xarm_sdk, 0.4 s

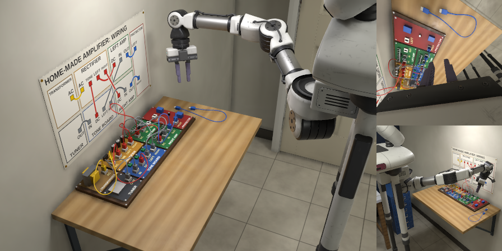R 760 -259 197, -17 23 -96, -80 -60 0, 25. Base. Camera 150 935 959, 36 -72 -59, -90 -43 -3
arm.set_servo_cartesian([760.2, -259.2, 196.8, -180.0, 16.6, -53.1])
arm.set_gripper_position(191)
base.move(0.0, 0.0, 0.0)

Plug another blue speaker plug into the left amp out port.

arm.set_servo_cartesian([751.1, -284.8, 187.1, -180.0, 25.2, -80.5])
